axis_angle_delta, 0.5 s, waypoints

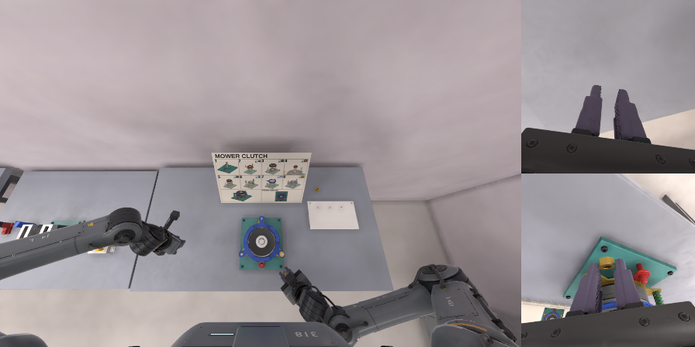R 118 -102 82, 31 27 -91, -65 76 0, 20. L 239 326 158, 0 0 -100, -50 -87 0, 20. Base. Head 0 67. Camera 218 0 901, 39 0 -92, 0 -100 0

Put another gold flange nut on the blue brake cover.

right position: 1.2 -1.8 0.0; rotation: -0.61 0.79 0.00 10.8; gripper: 0.0
left position: 0.0 0.0 0.0
base: 0.0 0.0 0.0
